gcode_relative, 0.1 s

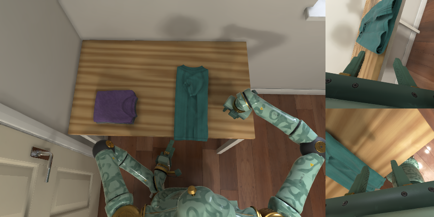R 547 -188 932, 4 7 -100, -57 -82 -8, 49. L 403 90 818, 88 -35 -32, -37 -6 -93, 64. Base. Camera 212 102 2015, 31 3 -95, 2 -100 -3

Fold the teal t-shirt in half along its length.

T2 G91 G1 X0.1 Y0.9 Z-2.0 A0.3 B-1.9 C-1.5 S63.7
